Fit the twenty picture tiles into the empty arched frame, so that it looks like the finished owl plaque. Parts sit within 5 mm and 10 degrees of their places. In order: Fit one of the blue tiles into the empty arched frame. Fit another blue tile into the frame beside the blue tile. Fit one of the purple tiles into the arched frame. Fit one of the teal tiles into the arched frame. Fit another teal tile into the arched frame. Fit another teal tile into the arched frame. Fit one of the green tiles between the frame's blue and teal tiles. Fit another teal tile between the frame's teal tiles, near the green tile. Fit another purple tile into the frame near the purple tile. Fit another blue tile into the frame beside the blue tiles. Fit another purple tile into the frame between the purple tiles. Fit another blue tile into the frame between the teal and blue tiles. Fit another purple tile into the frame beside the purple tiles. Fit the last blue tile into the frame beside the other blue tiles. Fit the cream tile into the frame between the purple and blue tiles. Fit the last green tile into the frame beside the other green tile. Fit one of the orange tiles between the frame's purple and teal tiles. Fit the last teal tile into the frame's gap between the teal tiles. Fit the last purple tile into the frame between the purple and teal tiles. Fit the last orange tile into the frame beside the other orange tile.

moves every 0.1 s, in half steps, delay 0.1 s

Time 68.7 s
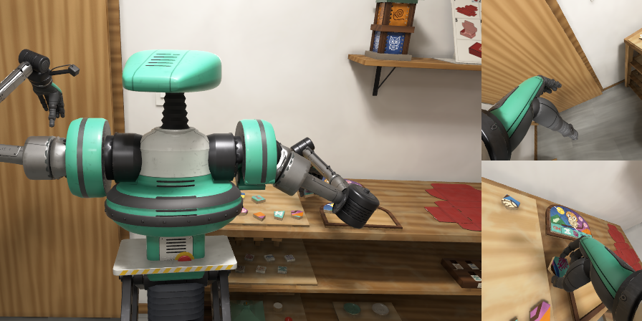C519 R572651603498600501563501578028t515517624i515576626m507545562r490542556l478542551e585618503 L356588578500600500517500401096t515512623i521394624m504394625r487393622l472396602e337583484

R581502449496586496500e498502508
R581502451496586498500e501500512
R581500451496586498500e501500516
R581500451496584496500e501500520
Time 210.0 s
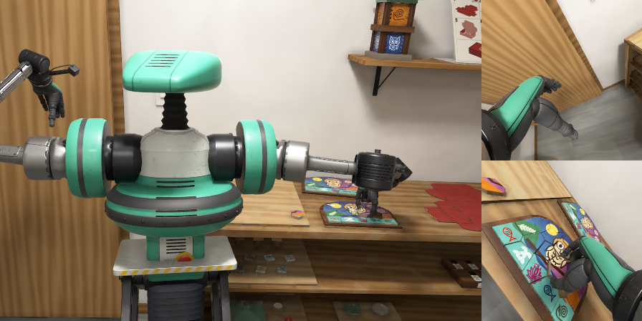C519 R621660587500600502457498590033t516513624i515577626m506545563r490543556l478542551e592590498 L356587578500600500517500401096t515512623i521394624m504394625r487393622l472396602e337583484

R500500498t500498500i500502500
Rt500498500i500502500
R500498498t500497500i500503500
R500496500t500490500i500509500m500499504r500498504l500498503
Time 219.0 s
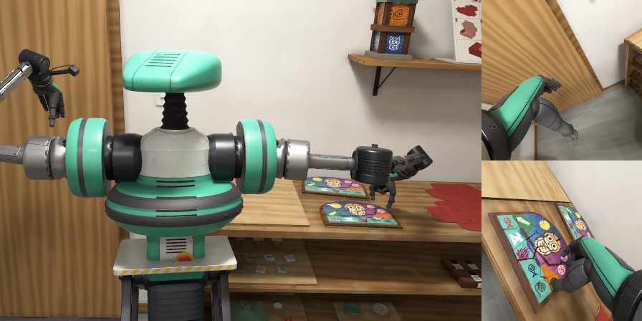C519 R633647584500600502446498584035t515512624i515581625m506544574r490540566l478539559e593588505 L356587578500600500517500401096t515512623i521394624m504394625r487393622l472396602e337582484

R513444481496500500500
R509462485
R504482494
R502494498
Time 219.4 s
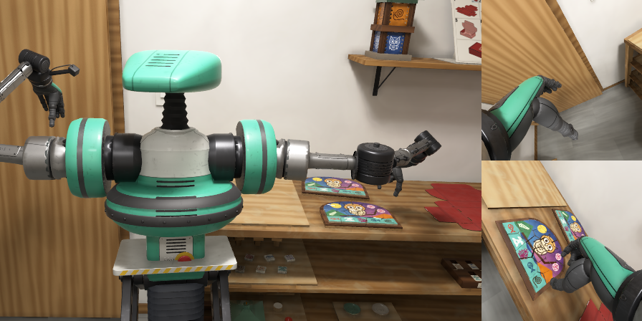C519 R636635580500600500446500584035t515512624i515581625m506544574r490540566l478539559e593587504 L356587578500600500517500401096t515512623i521394624m504394625r487393622l472396602e337582484

hold
hold
hold
hold
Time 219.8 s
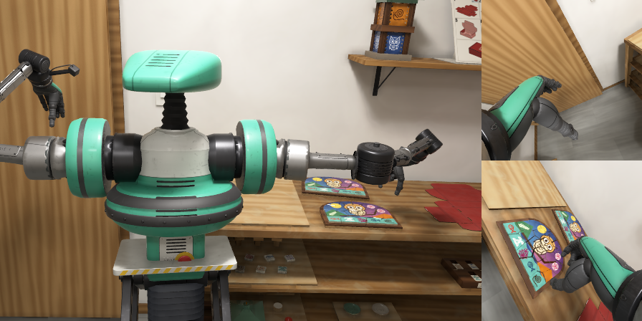C519 R636635580500600500446500584035t515512624i515581625m506544574r490540566l478539559e593587504 L356587578500600500517500401096t515512623i521394624m504394625r487393622l472396602e337582484

hold
hold
hold
hold
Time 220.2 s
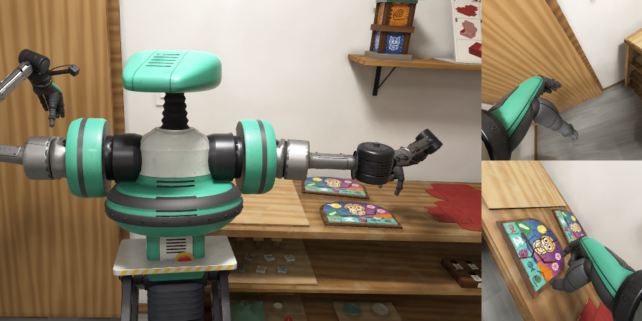C519 R636635580500600500446500584035t515512624i515581625m506544574r490540566l478539559e593587504 L356587578500600500517500401096t515512623i521394624m504394625r487393622l472396602e337582484

done
